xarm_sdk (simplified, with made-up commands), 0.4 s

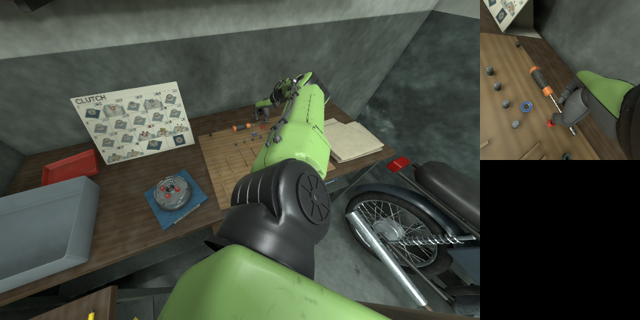R 267 -758 72, 1 4 -100, 97 -26 -1, 14, tips 15 26 124, 15 67 126, 7 43 74, -10 40 66. Base. Head -66 52. Camera 80 -69 622, 25 -56 -79, -91 -41 0
arm.set_servo_cartesian([266.9, -758.5, 72.4, -179.7, -2.6, 75.1])
arm.set_gripper_position(123)
arm.move_thumb(14.9, 26.4, 124.3)
arm.move_index(14.8, 67.4, 125.7)
arm.move_middle(6.7, 43.2, 74.0)
arm.move_ring(-9.9, 40.3, 65.6)
base.move(0.0, 0.0, 0.0)
head.move(-66.0, 52.1)

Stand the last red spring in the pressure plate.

arm.set_servo_cartesian([245.1, -765.0, 53.2, -179.7, -1.4, 72.4])
arm.move_thumb(15.0, 26.7, 124.3)
arm.move_index(14.7, 67.3, 124.9)
arm.move_middle(5.8, 42.9, 73.4)
arm.move_ring(-9.9, 40.3, 65.7)
base.move(0.3, 0.0, 0.0)
